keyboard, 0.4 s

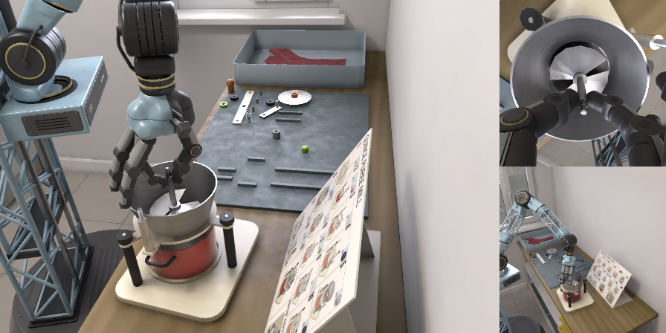R -187 488 707, -6 100 -3, -86 -7 -51, 6, tips 0 -16 175, 30 94 176, 0 13 178, -30 94 176. Base. Camera 711, -4 56 83, 100 7 0

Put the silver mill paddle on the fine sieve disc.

> f7 s1 x6
